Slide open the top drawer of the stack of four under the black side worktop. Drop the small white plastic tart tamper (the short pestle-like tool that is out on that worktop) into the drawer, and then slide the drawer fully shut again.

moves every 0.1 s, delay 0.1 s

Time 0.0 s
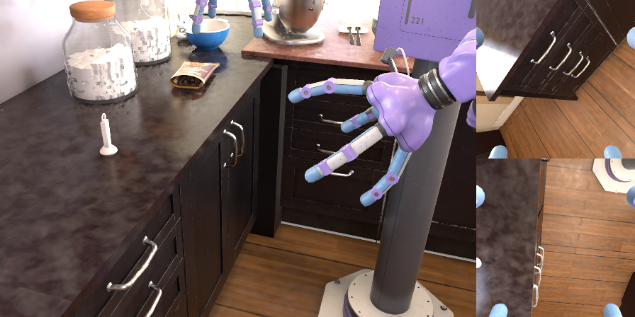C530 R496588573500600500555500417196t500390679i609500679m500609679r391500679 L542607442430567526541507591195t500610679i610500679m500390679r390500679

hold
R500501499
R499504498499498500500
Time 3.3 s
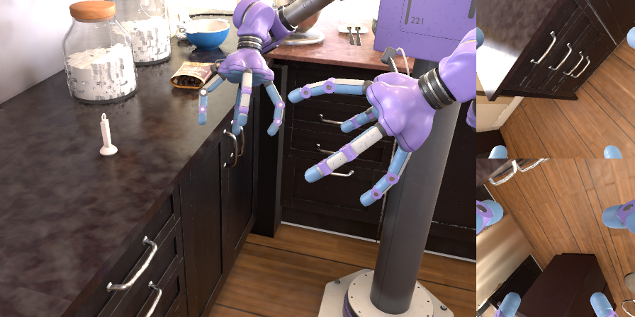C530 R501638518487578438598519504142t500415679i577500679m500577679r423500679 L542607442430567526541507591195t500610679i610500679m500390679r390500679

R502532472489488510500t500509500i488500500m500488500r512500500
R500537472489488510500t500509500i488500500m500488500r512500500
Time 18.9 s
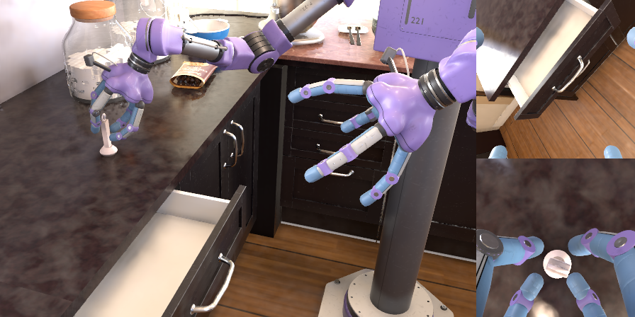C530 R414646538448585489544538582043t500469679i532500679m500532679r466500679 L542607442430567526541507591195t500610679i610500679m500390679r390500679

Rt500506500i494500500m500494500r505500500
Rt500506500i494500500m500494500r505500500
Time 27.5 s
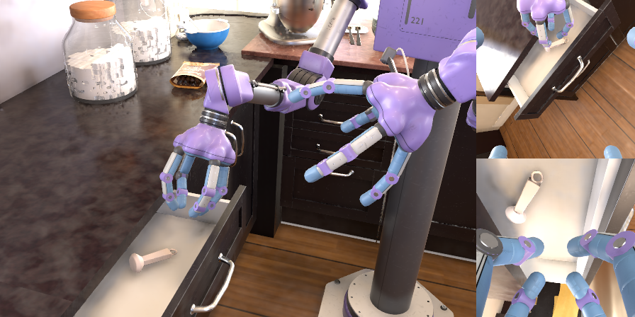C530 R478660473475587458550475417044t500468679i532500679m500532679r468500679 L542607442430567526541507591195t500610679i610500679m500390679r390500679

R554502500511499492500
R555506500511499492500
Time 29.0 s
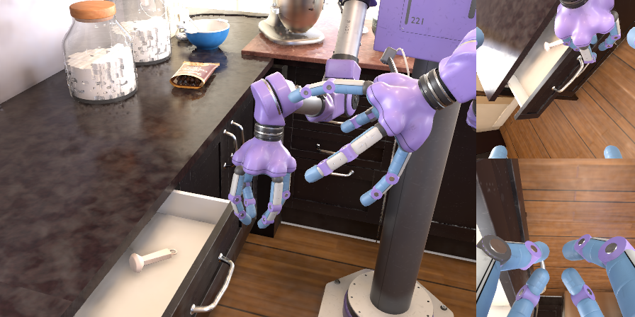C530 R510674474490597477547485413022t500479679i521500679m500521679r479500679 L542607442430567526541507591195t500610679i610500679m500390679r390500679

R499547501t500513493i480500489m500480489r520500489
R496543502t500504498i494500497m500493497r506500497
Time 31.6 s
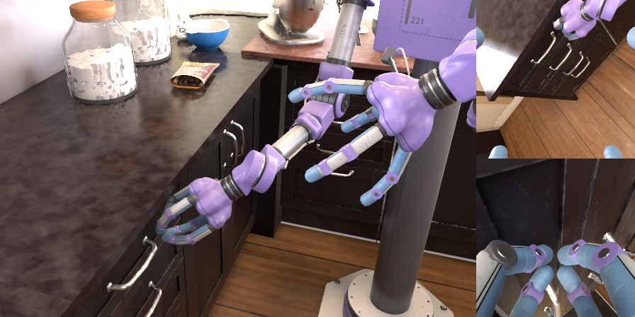C530 R455694492417554484542541419014t500484678i517500678m500517679r483500679 L542607442430567526541507591195t500610679i610500679m500390679r390500679

hold
L499500500
R500500500t500489503i506500501m500506501r494500500
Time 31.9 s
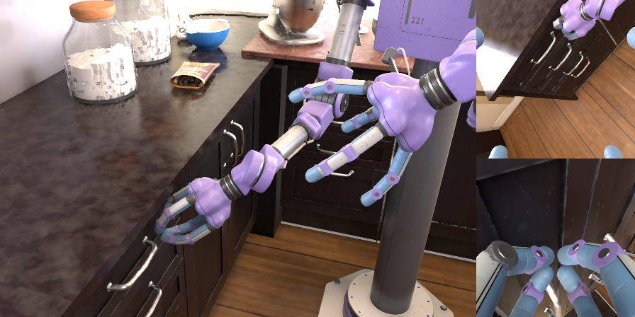C530 R455694492417554484542541419013t500484678i517500678m500517679r483500679 L542607442430567526541507591195t500610679i610500679m500390679r390500679

R506496499499500496500t500475502i518500500m500518500r482500500
R512492499498500492500t500460501i527500500m500527500r473500500
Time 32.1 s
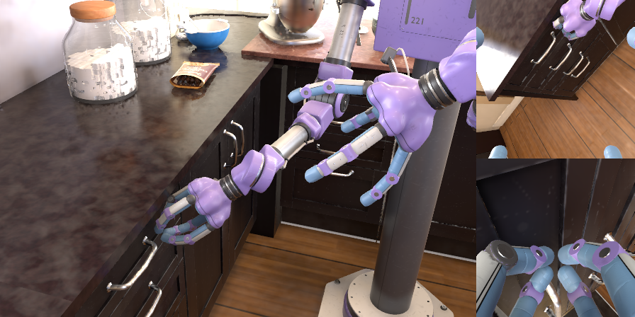C530 R456693492418555483543539419024t500478678i522500679m500522679r478500679 L542607442430567526541507591195t500610679i610500679m500390679r390500679

R518488499498501488500t500463499
R521487499498502486500t500471499
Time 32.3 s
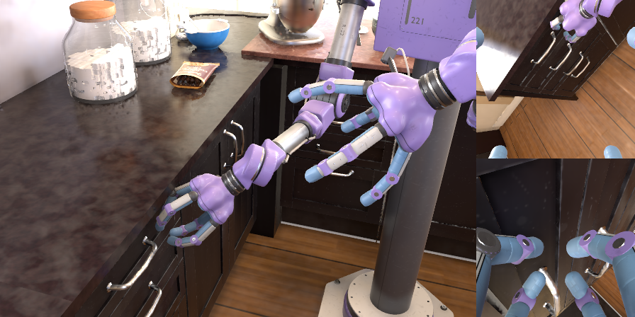C530 R460692492423561483546534418064t500455678i539500679m500539679r461500679 L542607442430567526541507591195t500610679i610500679m500390679r390500679

R522481497499502485500t500483499
R523476498500501485500t500490500
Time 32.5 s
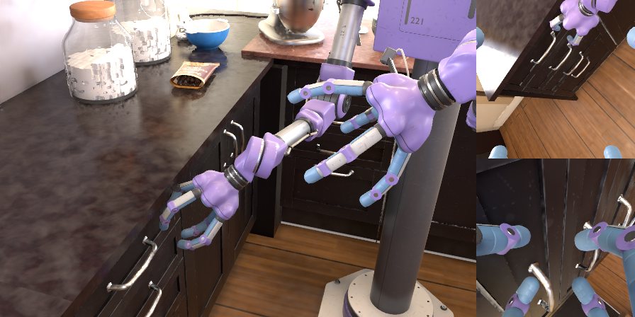C530 R465690491429568482547527416081t500444677i544500679m500544679r456500679 L542607442430567526541507591195t500610679i610500679m500390679r390500679

R524478497500501485500t500497500
R524487497499501485500t500512502
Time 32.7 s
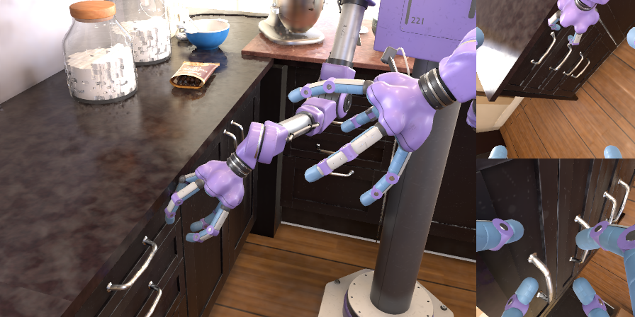C530 R470685491436575482549522416086t500439677i545500679m500544679r456500679 L541607442430567526541507591195t500610679i610500679m500390679r390500679

R521488496499500487500t500515502
R516491498500500489500t500513501
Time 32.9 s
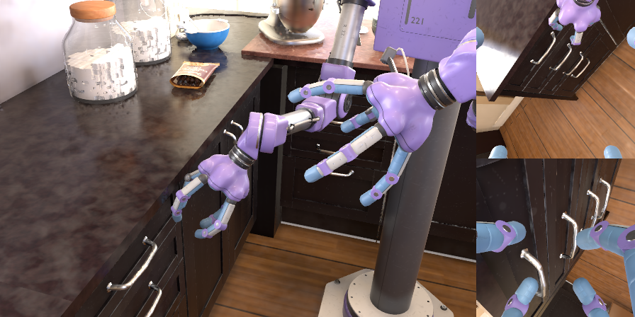C530 R475683490443580481551516415076t500449679i545500679m500545679r456500679 L542607442430567526541507591195t500610679i610500679m500390679r390500679

R509495499500500493500
hold
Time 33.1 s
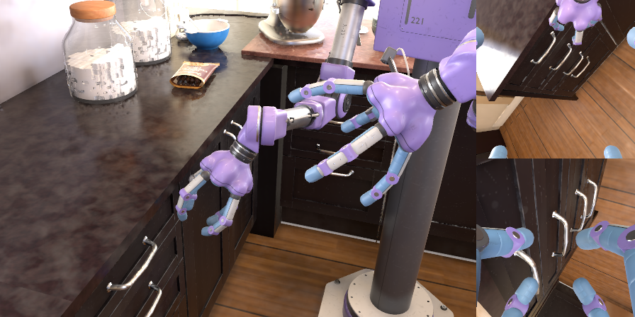C530 R477682490448583481552514415071t500455679i545500679m500545679r456500679 L542607442430567526541507591195t500610679i610500679m500390679r390500679

R501500499
hold
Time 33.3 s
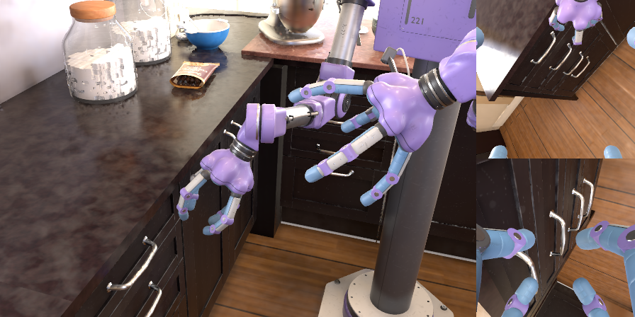C530 R477682490448583481552513415070t500455679i545500679m500545679r456500679 L542607442430567526541507591195t500610679i610500679m500390679r390500679

hold
hold
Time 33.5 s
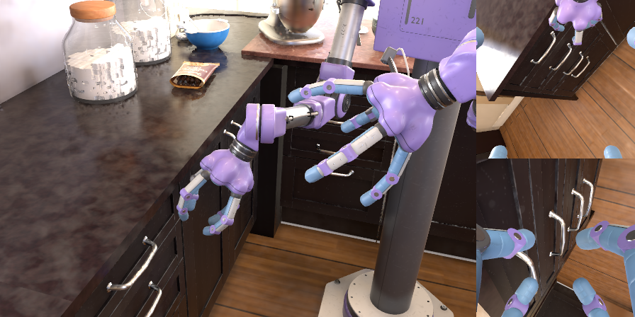C530 R477682490448584481552513415070t500455679i545500679m500545679r456500679 L542607442430567526541507591195t500610679i610500679m500390679r390500679

hold
hold
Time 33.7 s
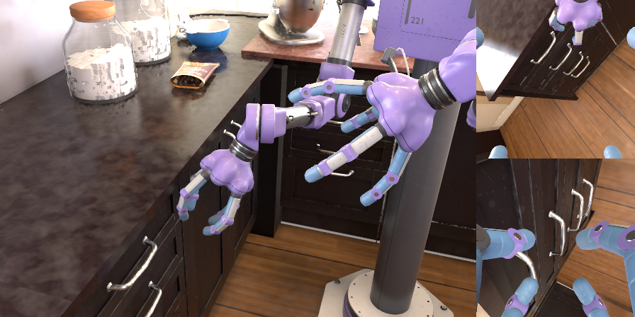C530 R477682490448584481552513415070t500455679i545500679m500545679r456500679 L542607442430567526541507591195t500610679i610500679m500390679r390500679

hold
hold
